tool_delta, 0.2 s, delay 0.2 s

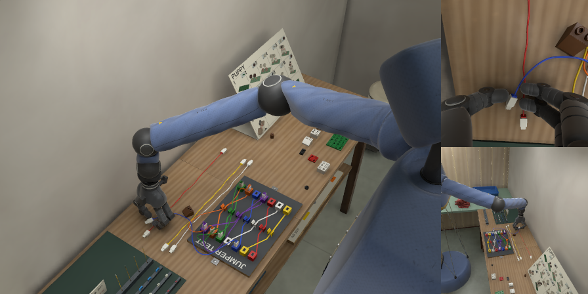R -248 1443 1129, -4 100 -3, 81 1 -58, 19, tips 0 -22 158, 15 19 159, -15 19 159. Base. Camera 1445, -1 69 72, 100 1 0

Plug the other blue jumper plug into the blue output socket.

R500500504500500500491t500507500i500501501m500493500 B500500500
